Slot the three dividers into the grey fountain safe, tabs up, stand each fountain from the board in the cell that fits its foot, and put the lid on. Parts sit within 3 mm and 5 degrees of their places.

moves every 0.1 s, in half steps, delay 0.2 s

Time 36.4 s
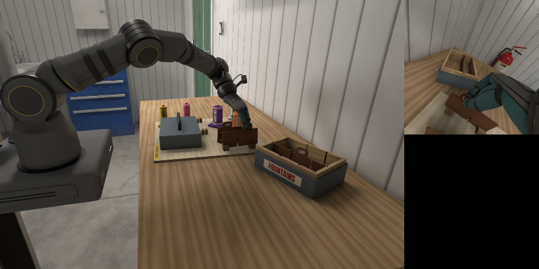C522 R536564436534594498512493401000t512534605i518546605m503546605e464501407

R543412455500484500500
R571442427500474500500
R592474405500466500500
R604496392500460500500
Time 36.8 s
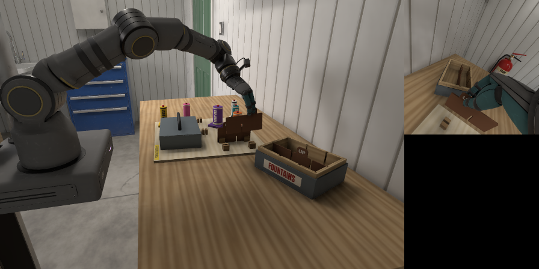C522 R540550432534594500517493402000t512535605i518546605m503547606e462495404

R606502388500458500500
R606504388501460499500e517518433
R593504401501464499500e517524442
R577506421500472497500e516528454
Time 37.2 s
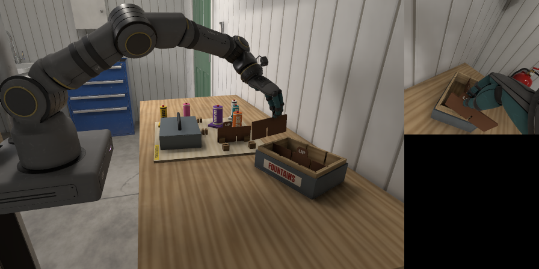C522 R556548416533594507537493407000t512535605i518546605m503547606e463494395

R552504447500480497500
R529502470
hold
R504498496500498500500
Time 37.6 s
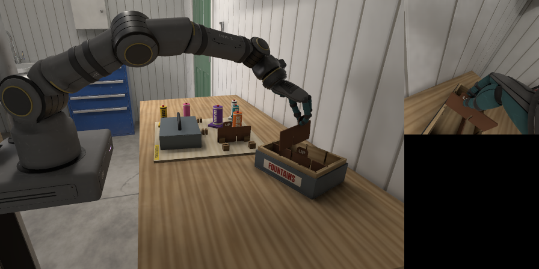C522 R567549404532594512551493414000t512535605i518546605m503547606e466498387

hold
R500500500
hold
hold
hold
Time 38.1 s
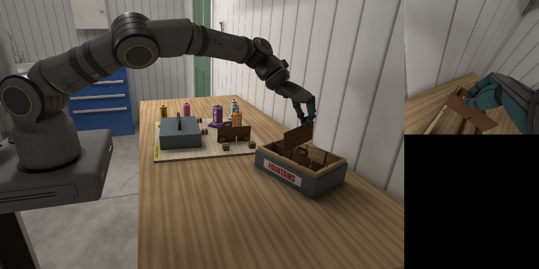C522 R568549404532594512552493415000t512535605i518546605m503547606e466499386

R501502501497500506500
R503504503495500511500
R504508507492500517500
R504510507492502520500
R503512506493502518500
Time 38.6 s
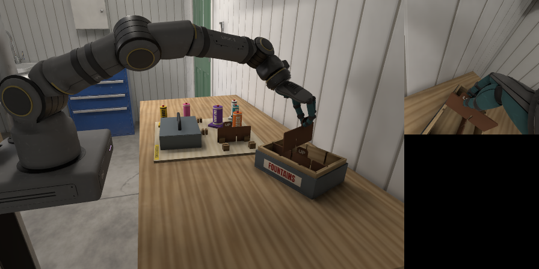C522 R568549404529595511552494415000t512535605i518546605m503547606e467500387

R500514503
R499514501497500506500
R500512500
R500510500
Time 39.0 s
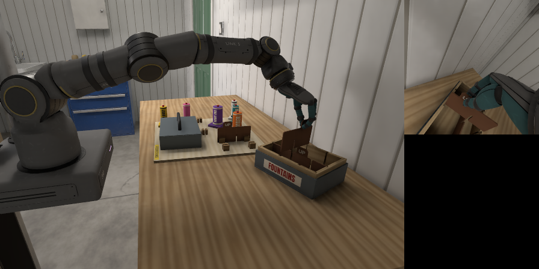C522 R569552405520598507552496415000t512535605i518546605m503547606e469508394

R503508500503500497500
R500508500503500494500
R497504497504500493500
R496504496504500493500t500508497m501496498
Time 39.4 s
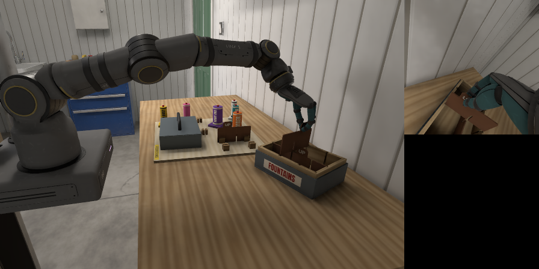C522 R569553405521598508552496415000t512535605i518546605m503547606e469508395

R494502494504500493500
R496502496504500496500
hold
hold
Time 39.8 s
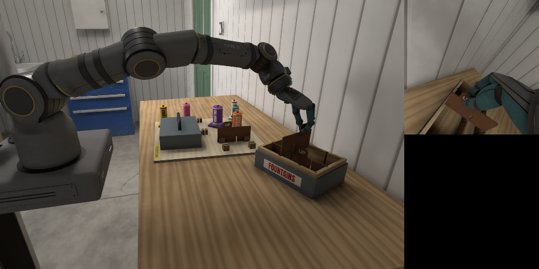C522 R568554404525596510552495415000t512535605i518546605m504546605e469505391

hold
R500510500
R499522499
R499532499
R500536497
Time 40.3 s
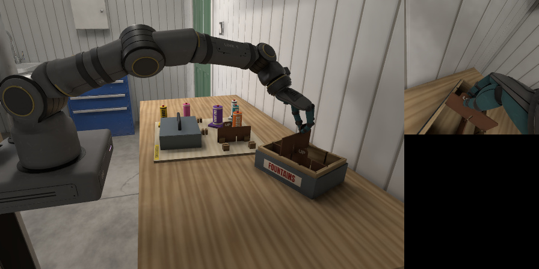C522 R568554404525596510552496415000t512535605i518546605m504546605e468504390

R500536497
R501536499
R500536500
R500532500
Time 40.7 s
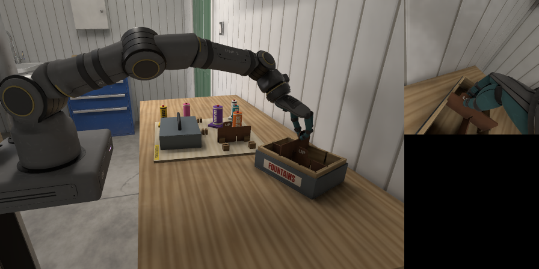C522 R568560404525596510552496415000t512535605i518546605m504546605e469505389

R499528499
R499522499
R500514500
R500508500
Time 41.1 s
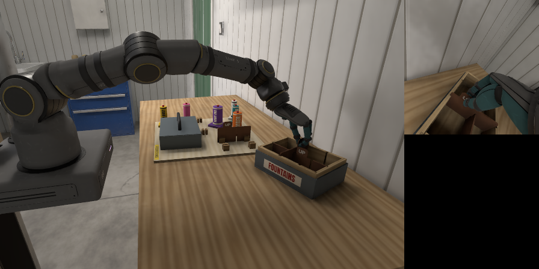C522 R568565404525596510552496415000t512535605i518546605m504546605e470507390

R500502500
hold
hold
Rt501504499i500498499m500498499
Rt499500500i500499500m500499500
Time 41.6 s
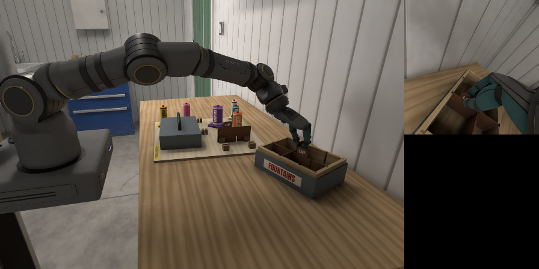C522 R568567404525596510552496415000t512535605i518546605m504546605e470508390

Rt500499500i500501500m500501500
Rt500499500i500502500m500502500
Rt500498500i500503500m500503500
Rt500497500i500503500m500503500
Rt500491500i500508500m500508500
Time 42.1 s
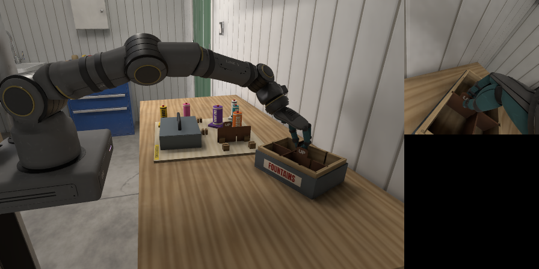C522 R568567404525596510552496415002t512533605i518548605m504548605e470508390

Rt500492499i500506500m500505500
Ri500504500
hold
Rt501499500
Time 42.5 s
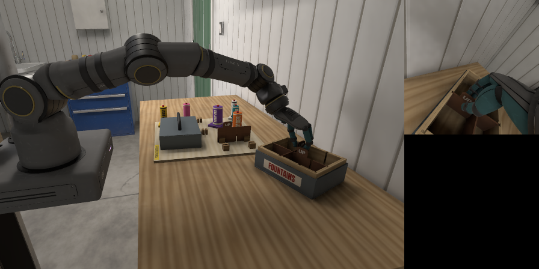C522 R568567404525596510552496415016t512525605i518554605m504554605e470508390

hold
R500490500
R500476500
R499454501500498500500
R497432503500494500500
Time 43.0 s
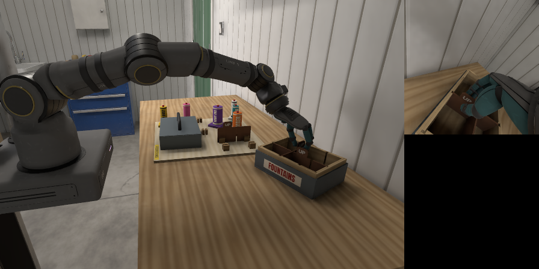C522 R568567404525596510552496415018t513524604i518555605m504554605e470508390

R490432513499476501500e483456472
R479450527497446503500
R468476544494420506500
R461494554492402506500
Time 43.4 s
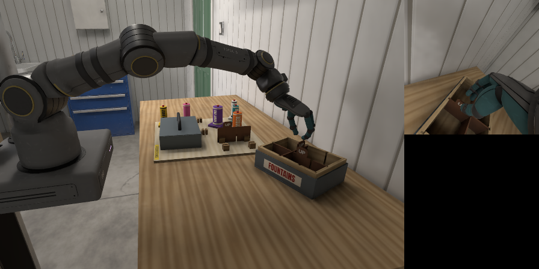C522 R567558405524596512557496418018t513524604i518555605m504554605e468504389

R458502560492396506500
R459506563492394503500e481486434
R459508563492394503500
R459508563492392500500
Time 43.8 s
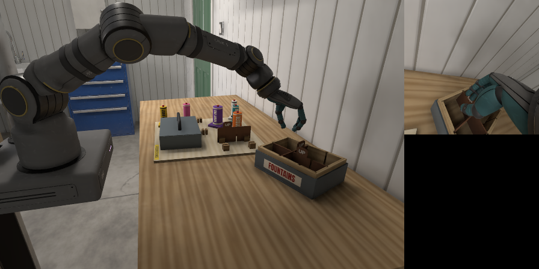C522 R561556414513598517590495457018t513524604i518555605m504554605e464495379

R459508563490392499500
R459508563491392497500
R459508563493394496500e521580459
R459508563494394494500
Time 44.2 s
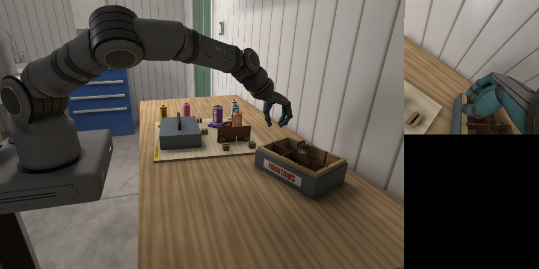C522 R554558424503599516599494515018t513524604i518555605m504554605e462497370

R459508563494394494500
R459508563494394492500
R457508564496392490500
R456508563497392492500
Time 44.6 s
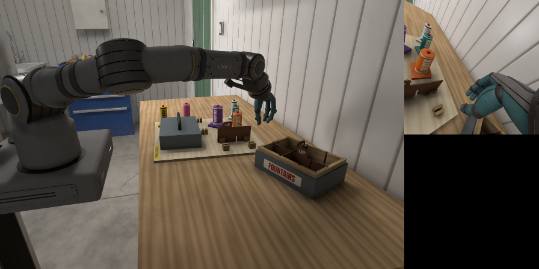C522 R547559434498599511574494566018t513524604i518555605m504554605e466509365

R457508561498396490500
R458508557500400492500
R464508551500414492500
R470506540501430493500
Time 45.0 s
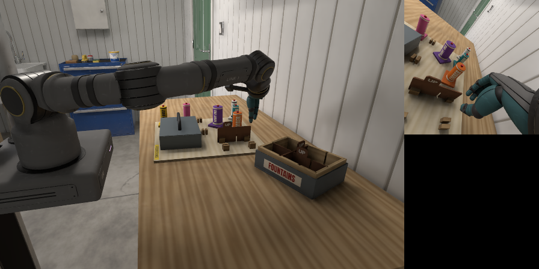C522 R541560444498600508525493596018t513524604i518555605m504554605e470519373

R479504527501454496500
R487502513501474499500
hold
hold
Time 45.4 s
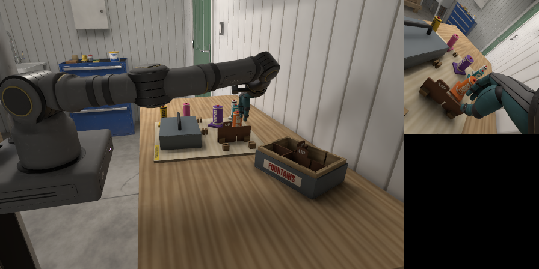C522 R536561451499600508488492599018t513524604i518555605m504554605e472522388

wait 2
R500514500499500499500
R500530500
R500546500499498499500
R501548499
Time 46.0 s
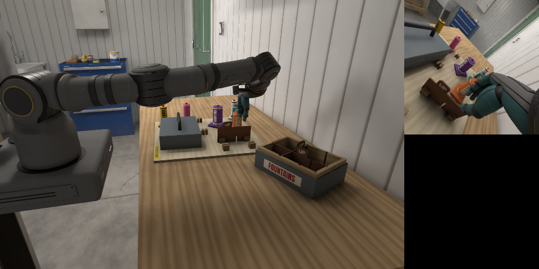C522 R536562451498600508485492599018t513524604i518555605m504554605e472522391

R501546499
R501538499
R499526499
hold
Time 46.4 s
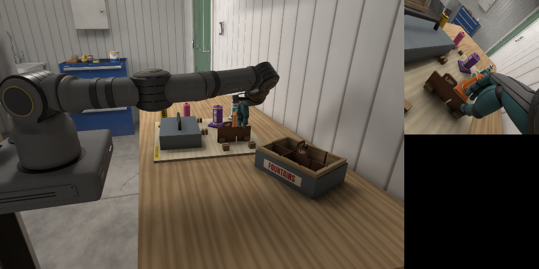C522 R536569451499600507485493599018t513524604i518555605m504554605e472525391

hold
hold
hold
Rt500505500i500495500m500495500
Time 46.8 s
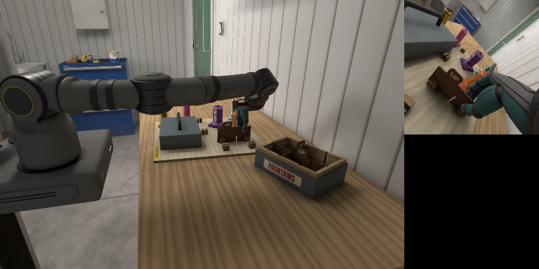C522 R536572451499600507484493599018t513524604i518555605m504554605e472527390

hold
Rt500505500i500495500m500495500
Rt500505500i500494500m500494500
Rt500504500i500494500m500495500
Rt500504500i500494500m500494500
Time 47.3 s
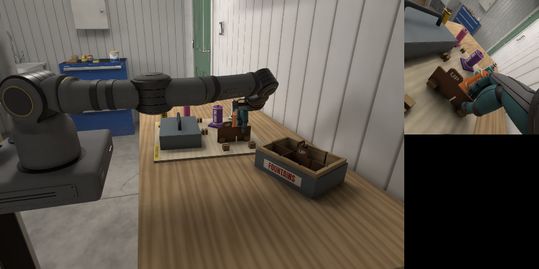C522 R536572451499600507484493599009t513528604i518550605m504550606e472527390

Rt500505500i500495500
Rt500502499i500498499m500499499
Rt500506498i499496498m500498498
Rt500507497i499496498
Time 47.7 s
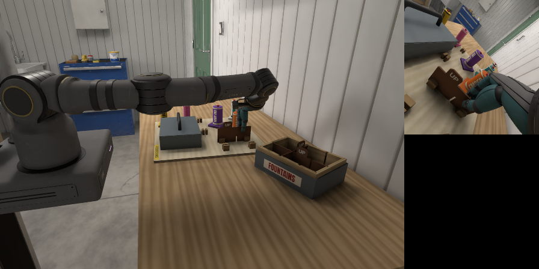C522 R536572451499600507484493599001t513531605i518545606m504544606e472526390

R500490500t501510497i500496498m500497499
R500476500
R500454497e499488496
R499438496
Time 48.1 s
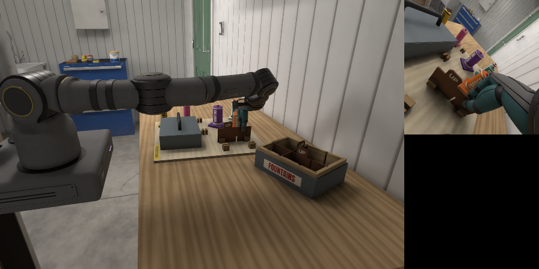C522 R536572451499600507485493599000t513531605i517542605m504543605e472526390

R496420490
R493402487
R494392477500510500500
R498396465500526500500
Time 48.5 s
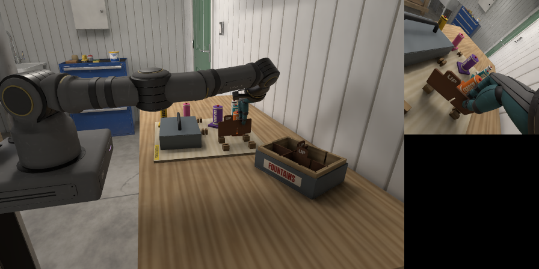C522 R536564451499600507485493599000t513531605i518542605m504543605e472524390

R506416450499544501500
R513444443500558503500
R517468442501564504500
R520486442503568503500
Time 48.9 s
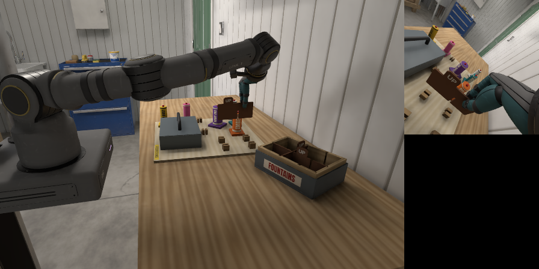C522 R536548446500600507495493600000t513531605i518542605m504543605e471516382

R522494443503568503500e469476420
R522498443501568501500e466472431
R522498443501568501500e467468443
R523498442501568501500
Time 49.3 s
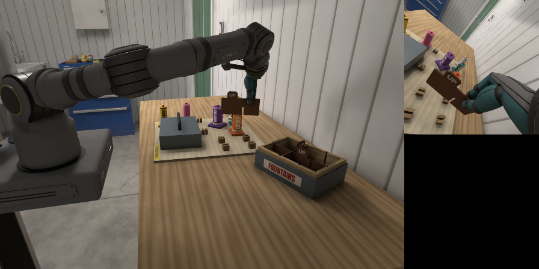C522 R539544437501600507531493595000t513531605i518542605m504543605e467511367

R523498442501568501500
R522500443504568501500
R522500443504568501500
R522500443504570501500
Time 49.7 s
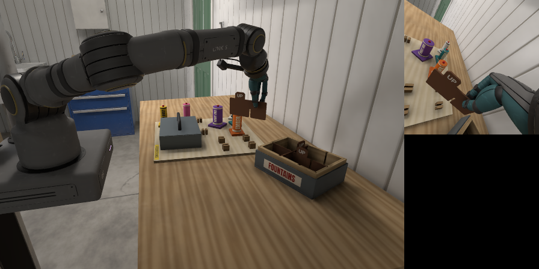C522 R542544428502600507564493577000t513531605i518542605m504543605e462505359

R523498442501570501500e470444508
R523498444501570501500e476448516
R523498442503568500500
R523498444503568500500
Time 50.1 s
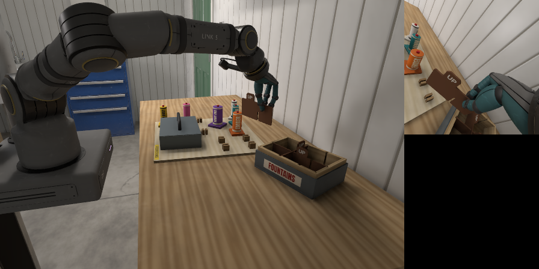C522 R546544419504600508588492547000t513531605i518542605m504543605e456496358

R523498444503568500500
R523498444503570500500
R522498443501570499500
R522496443501570499500
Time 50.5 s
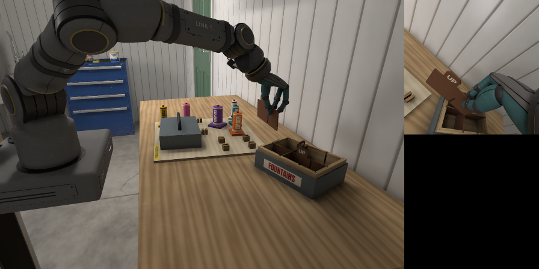C522 R549544410507600507599493512000t513531605i518542605m504543605e454488361

R522498443501568499500e512498534
R523498444501568499500e517508531
R523498444501568499500
R523498444501570499500
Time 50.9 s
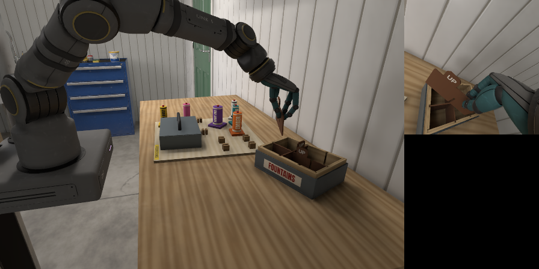C522 R553544401509599505596493474000t513531605i518542605m504543605e454485368

R523500444503570497500
R523502444503568497500
R526510450501562499500
R528524460501552499500
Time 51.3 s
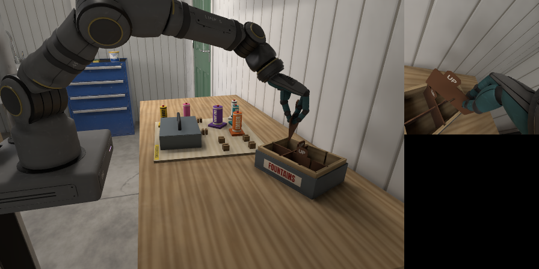C522 R557544392511599503579493440000t513531605i518542605m504543605e458488373

R529536473499538499500
R527544487499522499500
R520536497
R513524501
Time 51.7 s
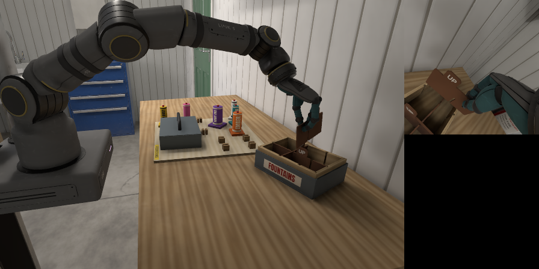C522 R561547384513599501557493418000t513531605i518542605m504543605e464495379

hold
hold
hold
hold
